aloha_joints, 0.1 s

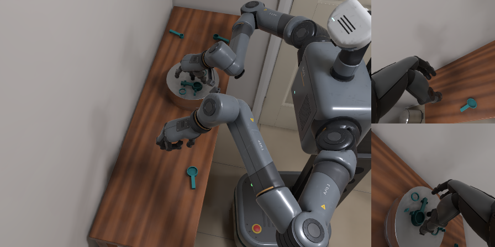R joints 40 62 -46 139 32 -113 79, 482 -209 122, -5 -25 -97, 94 -33 4, 63, tips 17 -7 123, 28 99 125, 6 44 66, -13 42 58. L joints 69 81 -47 135 72 -86 71, 519 165 256, 0 2 -100, -100 -1 0, 47, tips 17 -15 123, 26 -78 124, 6 -78 124, -13 -41 66. Torso joints 646. Base. Camera 492 737 1209, 1 -56 -83, -100 -1 0
[1.211, 1.419, -0.824, 2.355, 1.251, -1.495, 1.233, 0.49, 0.017, -0.015, 0.123, 0.026, -0.078, 0.124, 0.006, -0.078, 0.124, -0.013, -0.041, 0.066, 0.694, 1.075, -0.803, 2.423, 0.563, -1.978, 1.384, 0.65, 0.017, -0.007, 0.123, 0.028, 0.099, 0.125, 0.006, 0.044, 0.066, -0.013, 0.042, 0.058, 0.646, 0.000, 0.000, 0.000]

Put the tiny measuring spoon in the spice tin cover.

[1.214, 1.415, -0.825, 2.355, 1.250, -1.498, 1.235, 0.49, 0.017, -0.015, 0.123, 0.026, -0.078, 0.124, 0.006, -0.078, 0.124, -0.013, -0.041, 0.066, 0.645, 1.153, -0.651, 2.434, 0.653, -1.954, 1.348, 0.70, 0.017, -0.010, 0.123, 0.029, 0.102, 0.124, 0.006, 0.044, 0.072, -0.013, 0.041, 0.064, 0.646, 0.000, 0.000, 0.000]
